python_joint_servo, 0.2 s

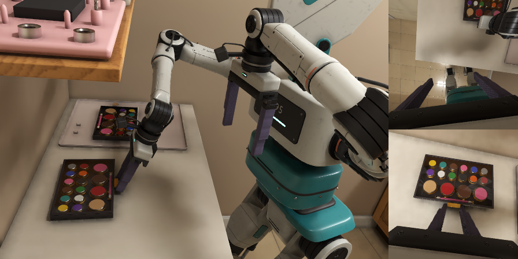R joints 106 32 -117 107 -107 67 92, 527 -159 27, 38 -9 -92, -23 -97 0, 40. L joints 126 25 -80 109 -50 101 -89, 290 64 293, 0 0 -100, 0 -100 0, 128. Torso joints 303. Base. Camera 713 643 683, -40 -78 -49, -91 40 11
right.servo_j([1.844, 0.566, -2.048, 1.863, -1.865, 1.177, 1.609])
right.gripper.move(0.040)
left.servo_j([2.199, 0.442, -1.388, 1.907, -0.872, 1.769, -1.549])
left.gripper.move(0.128)
torso.move(0.303)
base.move(0.000, 0.000, 0.000)

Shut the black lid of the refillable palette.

right.servo_j([1.844, 0.565, -2.048, 1.861, -1.864, 1.177, 1.607])
right.gripper.move(0.070)
